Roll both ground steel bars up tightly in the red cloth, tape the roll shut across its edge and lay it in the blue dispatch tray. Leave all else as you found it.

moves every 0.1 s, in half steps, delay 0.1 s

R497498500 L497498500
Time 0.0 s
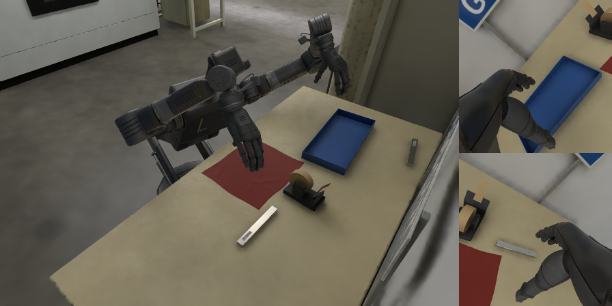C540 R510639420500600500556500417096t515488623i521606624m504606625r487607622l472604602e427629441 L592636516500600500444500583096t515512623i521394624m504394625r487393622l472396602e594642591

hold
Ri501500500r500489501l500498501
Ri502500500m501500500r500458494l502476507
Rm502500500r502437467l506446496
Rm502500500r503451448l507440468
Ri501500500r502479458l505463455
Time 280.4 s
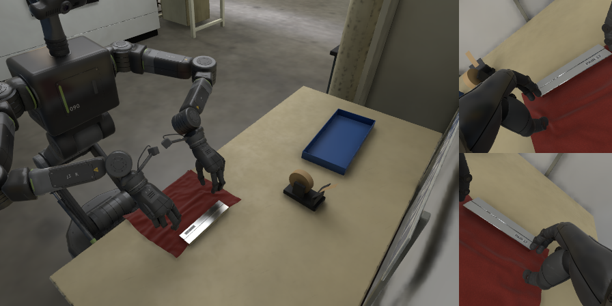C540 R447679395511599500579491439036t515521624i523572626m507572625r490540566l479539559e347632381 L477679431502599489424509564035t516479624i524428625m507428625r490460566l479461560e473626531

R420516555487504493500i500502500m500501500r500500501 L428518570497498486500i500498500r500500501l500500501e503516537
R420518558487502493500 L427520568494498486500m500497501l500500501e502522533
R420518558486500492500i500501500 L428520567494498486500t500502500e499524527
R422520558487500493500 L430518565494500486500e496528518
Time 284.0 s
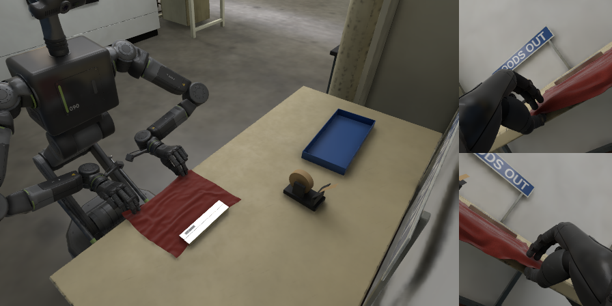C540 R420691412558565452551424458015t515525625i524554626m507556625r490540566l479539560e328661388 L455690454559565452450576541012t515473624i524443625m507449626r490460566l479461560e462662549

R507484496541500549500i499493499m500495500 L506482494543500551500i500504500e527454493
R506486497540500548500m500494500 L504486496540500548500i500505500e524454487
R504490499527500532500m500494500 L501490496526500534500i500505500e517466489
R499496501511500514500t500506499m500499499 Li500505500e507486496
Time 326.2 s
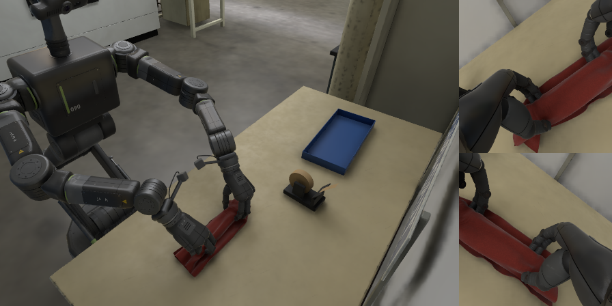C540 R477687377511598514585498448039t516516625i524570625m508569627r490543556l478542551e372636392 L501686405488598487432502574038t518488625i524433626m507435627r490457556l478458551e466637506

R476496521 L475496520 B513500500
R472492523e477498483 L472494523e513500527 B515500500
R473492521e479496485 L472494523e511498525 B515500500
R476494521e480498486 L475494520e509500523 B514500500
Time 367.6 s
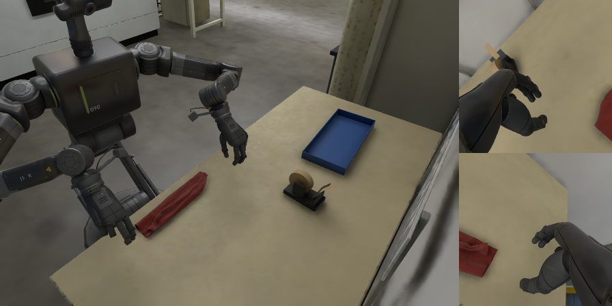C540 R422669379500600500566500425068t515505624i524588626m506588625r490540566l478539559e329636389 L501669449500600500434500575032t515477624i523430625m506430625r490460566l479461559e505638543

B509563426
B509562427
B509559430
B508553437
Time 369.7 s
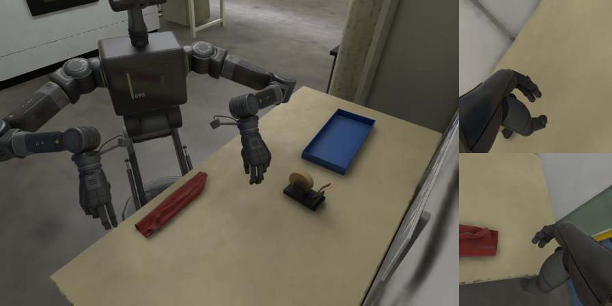C540 R412669391500600500536500407068t515505624i524588626m506588625r490540566l478539559e327636433 L518667427499600500460500591032t515477624i523430625m506430625r490460566l479461559e547636517

L596466477499480499500
L602464474499478499500
L600466476499478499500
L600464476500480500500
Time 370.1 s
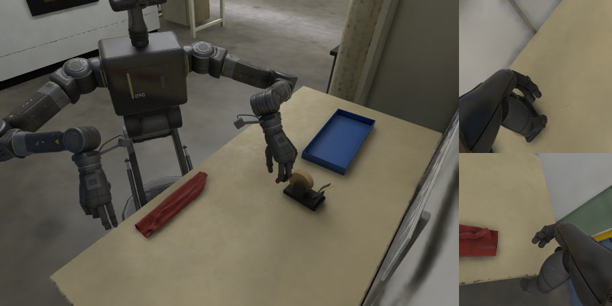C540 R412669391500600500536500407068t515505624i524588626m506588625r490540566l478539559e327636433 L538660422499600500447500585032t515477624i523430625m506430625r490460566l479461559e548633515

L600462476499480499500e497474477
L600464476500478497500
L599464477500478497500
L592466478499480499500
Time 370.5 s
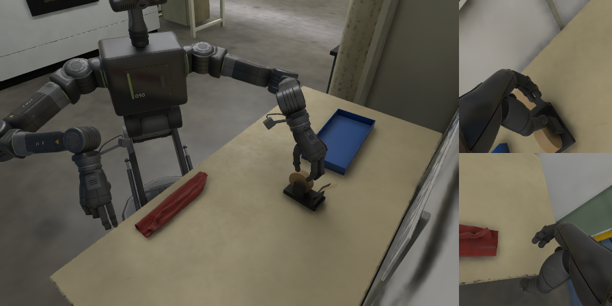C540 R412669391500600500536500407068t515505624i524588626m506588625r490540566l478539559e327636433 L558654416500600500435499576032t515477624i523430625m506430625r490460566l479461559e546628510

L586468481499482499500
L565476486500486497500
L544482490500490497500
L520488494
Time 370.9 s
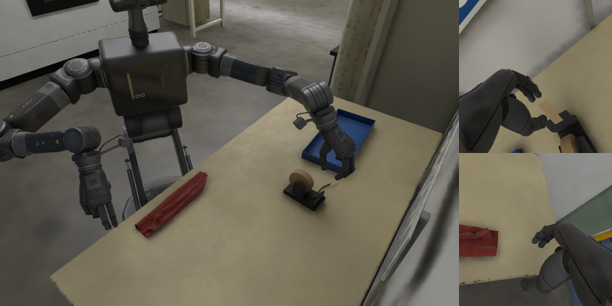C540 R412669391500600500536500407068t515505624i524588626m506588625r490540566l478539559e327636433 L574649413500600500427499568032t515477624i523430625m506430625r490460566l479461559e544624503

L507494499
hold
hold
hold
hold
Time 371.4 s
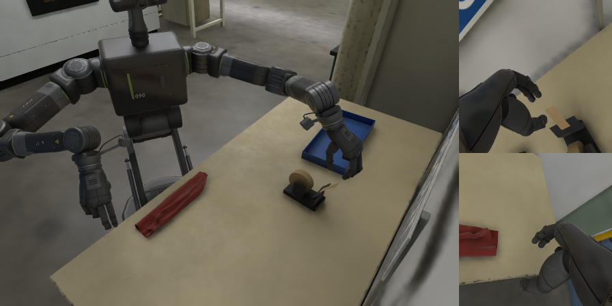C540 R412669391500600500536500407068t515505624i524588626m506588625r490540566l478539559e327636433 L576648412501600500426500567032t515477624i523430625m506430625r490460566l479461559e543623503

L499510501
L500522503
L500538503
L500544503
L499544501
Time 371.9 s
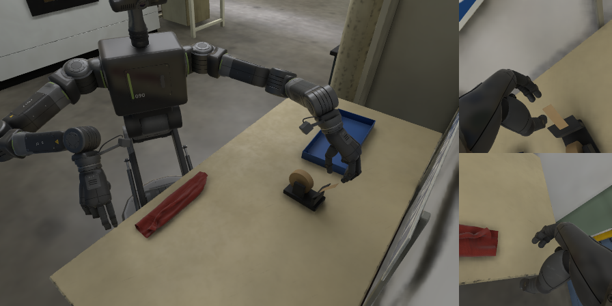C540 R412669391500600500536500407068t515505624i524588626m506588625r490540566l478539559e327636433 L576653412501600500426500567032t515477624i523430625m506430625r490460566l479461559e544627504

L499538501t500497500i500502500m500503500
L499530501t500495500i500504500m500505500
L500526503t500495500m500505500
L499514501t500496500i500504500m500506500
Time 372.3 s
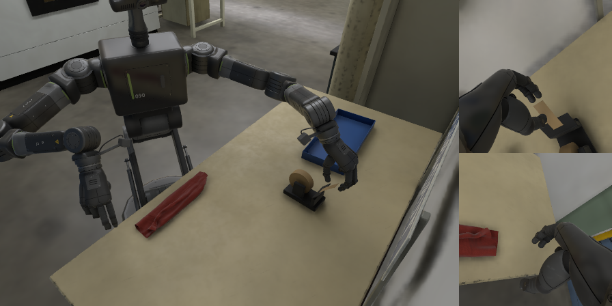C540 R412669391500600500536500407068t515505624i524588626m506588625r490540566l478539559e327636433 L576661412501600500426500567025t515473624i523433625m506434626r490460566l479461559e544630505

Lt500496500i500504500m500505500
Lt500496500i500504500m500506500
Lt500496500i500504500m500506500
Lt500496500i500504500m500506500
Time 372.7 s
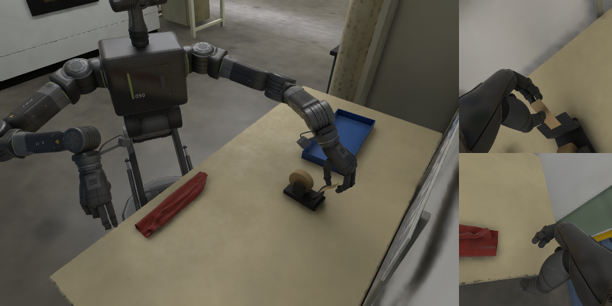C540 R412669391500600500536500407068t515505624i524588626m506588625r490540566l478539559e327636433 L576663412501600500426500567014t515468624i523437625m506441626r490460566l479461559e544631505

Lt500496500i500504500m500506499
Lt500496500i500504500m500506499
Lt500496500i500504500m500505500
Lt500496500i500504500m500504500
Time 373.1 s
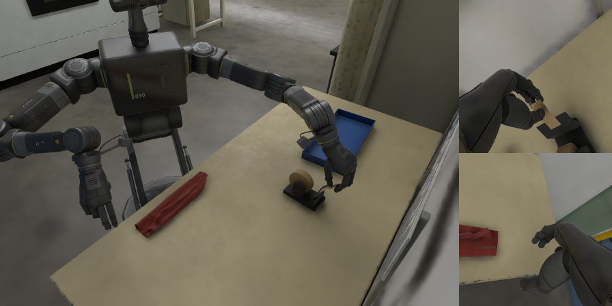C540 R412669391500600500536500407068t515505624i524588626m506588625r490540566l478539559e327636433 L576663412501600500426500567003t515464624i523442625m506448625r490460566l479461559e544630505

Lt500496500i500505500m500505500
Lt500495500i500505500
Lt500494500i500505500
Lt500492499i500505499
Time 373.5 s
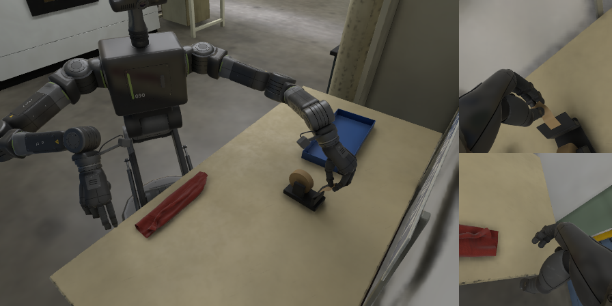C540 R412669391500600500536500407068t515505624i524588626m506588625r490540566l478539559e327636433 L576663412500600500426500567000t515462625i524448626m507451626r490460566l479461559e544630505

Lt500495498i500504499
Lt500491497i499504499m499506497r500500499l500500499
Lt500488496i498504498m499507496r500500497l501500497
hold
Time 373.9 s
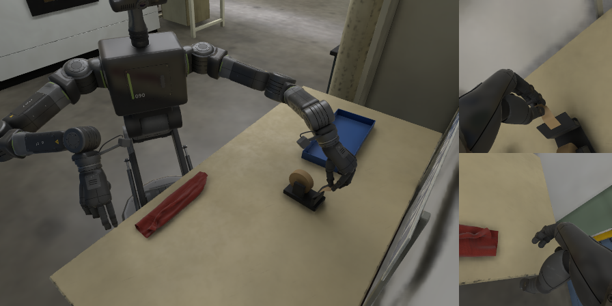C540 R412669391500600500536500407068t515505624i524588626m506588625r490540566l478539559e327636433 L576663412500600500426500567000t515462626i524450626m507451627r490460565l478461559e544630505

Lr500500497l501499497
Lr500500497
Lr500500497l500500498
R492498503 L496494504r500500497l500500498e503492503
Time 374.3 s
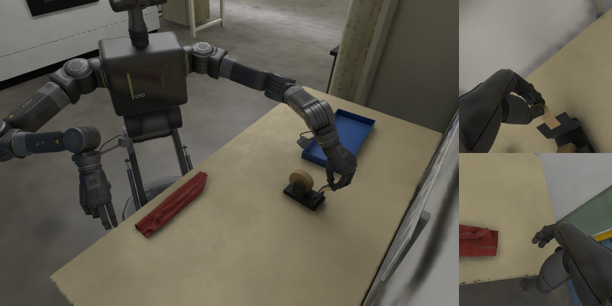C540 R412669391500600500536500407068t515505624i524588626m506588625r490540566l478539559e327636433 L576663412500600500426500567000t515461625i524448626m507451626r490460561l479460555e544630505

R479498504 L490486510l500499498
R459498507 L485474516r500499498
R436498510 L482468518l500499499
R418498512 L485460516l500499499
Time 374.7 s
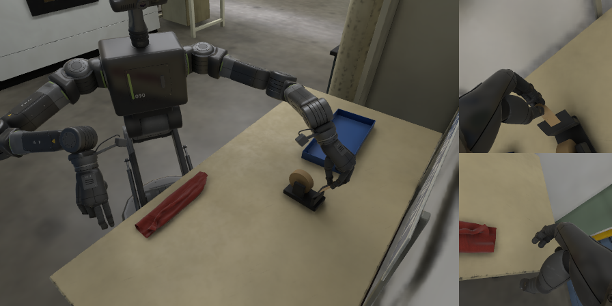C540 R407669392500600500536500407068t515505624i524588626m506588625r490540566l478539559e320635437 L574660414500600500426500567000t515461625i524448626m507451627r490459559l479460553e545629508

R404498515 L487446510r499499499
R405496516 L492438506
R410498515 L497434503r500499499
R428498510501502501500 L490448501501500501500
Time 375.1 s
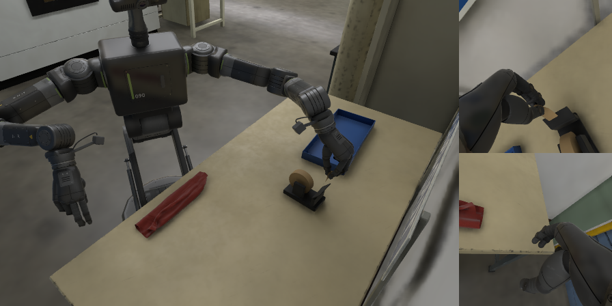C540 R389669395500600500536500407068t515505624i524588626m506588625r490540566l478539559e305630449 L572650415501600500426501567000t515460625i524448626m507451626r490458558l478459552e545625507

R448498507 L475474500503500503500
R470498504 L449494503504500507500
R486498503 L424502503506498508500
L401502506509498511500e493500487
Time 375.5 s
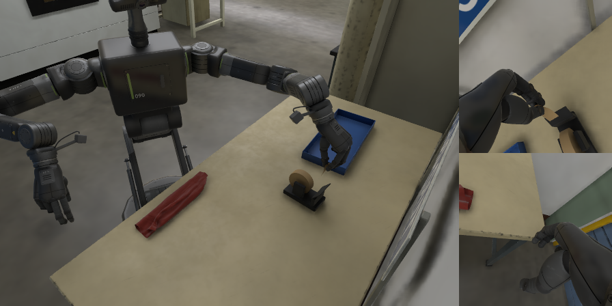C540 R380669396500600500535500406068t515505624i524588626m506588625r490540566l478539559e300627455 L565645416498600502426497567000t515460625i524448626m507451626r490458557l478459552e545624505

L388502505510498510500
L381500506511498511500
L381504506510498513500
L384502506511498514500
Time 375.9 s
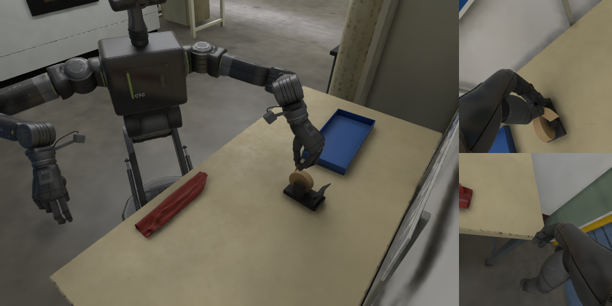C540 R379669396500600500535500406068t515505624i524588626m506588625r490540566l478539559e300626455 L543646417491599508425487565000t515460625i524448626m507451627r490458557l478459552e542625501

L384502506510498513500e477498463
L384500506510498513500e480480466
L384502506510498513500e481464470
L384502506511498514500e479454468
